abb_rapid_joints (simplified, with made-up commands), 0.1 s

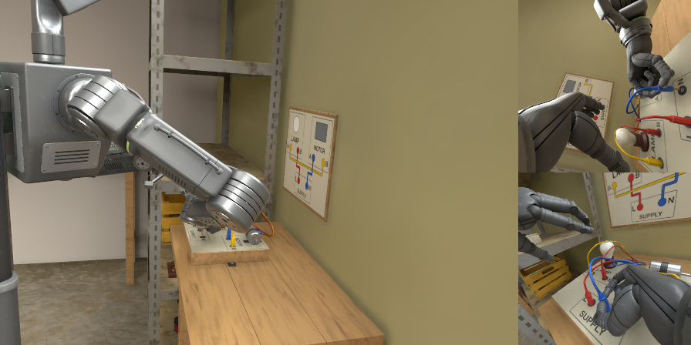R joints 45 51 -91 117 -16 -36 144, 445 -50 74, 14 77 -62, 98 -18 0, 2, tips 15 28 90, 16 48 91, 6 38 53, -9 36 47, -19 35 43. L joints 27 37 -52 118 23 -33 -16, 498 8 162, 69 -20 -70, -16 89 -42, 81, tips 13 10 103, 18 -89 104, 3 -90 105, -11 -90 102, -24 -88 86. Torso joints 773. Base. Camera -267 -942 492, 71 67 -21, 69 -72 7
T_ROB_R: MoveAbsJ [45.5,51.1,-91.4,117.2,-16.3,-36.1,143.6], v10, fine, tool0;
T_ROB_R: g_MoveTo 2.4;
T_ROB_R: Set_thumb [15.2,28.0,90.3];
T_ROB_R: Set_index [15.7,48.0,91.3];
T_ROB_R: Set_middle [5.5,37.9,52.6];
T_ROB_R: Set_ring [-8.8,36.4,46.5];
T_ROB_R: Set_little [-18.5,35.5,42.9];
T_ROB_L: MoveAbsJ [27.1,36.5,-52.0,118.5,22.9,-32.8,-15.5], v10, fine, tool0;
T_ROB_L: g_MoveTo 80.6;
T_ROB_L: Set_thumb [12.6,10.4,103.3];
T_ROB_L: Set_index [17.7,-89.1,104.2];
T_ROB_L: Set_middle [3.4,-89.5,105.2];
T_ROB_L: Set_ring [-10.5,-90.1,102.1];
T_ROB_L: Set_little [-23.7,-87.9,85.7];
Set_torso [772.7];
Set_base [0.0,0.0,0.0];

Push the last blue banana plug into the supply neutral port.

T_ROB_R: MoveAbsJ [44.7,51.0,-91.1,116.4,-17.2,-35.5,144.0], v40, fine, tool0;
T_ROB_R: g_MoveTo 0.6;
T_ROB_R: Set_thumb [15.5,33.6,87.4];
T_ROB_R: Set_index [16.7,42.3,87.8];
T_ROB_R: Set_middle [5.5,38.0,52.5];
T_ROB_R: Set_ring [-8.9,36.6,46.2];
T_ROB_R: Set_little [-18.2,35.5,43.0];
T_ROB_L: MoveAbsJ [27.2,36.5,-52.0,118.4,23.0,-32.8,-15.5], v10, fine, tool0;
